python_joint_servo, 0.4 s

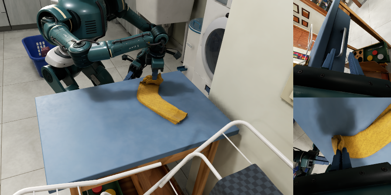R joints 90 28 -77 73 96 -100 12, 535 -134 898, -10 14 -99, 57 -81 -17, 4. L joints 45 36 -81 111 99 -19 -123, 346 -85 763, 4 -96 -28, -33 26 -91, 36. Torso joints 266. Base. Camera 945 -1002 1494, -36 71 -60, 87 49 5
right.servo_j([1.564, 0.486, -1.352, 1.280, 1.670, -1.743, 0.207])
right.gripper.move(0.004)
left.servo_j([0.790, 0.630, -1.413, 1.932, 1.732, -0.327, -2.148])
left.gripper.move(0.036)
torso.move(0.266)
base.move(0.000, 0.000, 0.000)

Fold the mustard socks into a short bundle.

right.servo_j([1.496, 0.483, -1.352, 1.054, 1.657, -1.739, -0.159])
right.gripper.move(0.000)
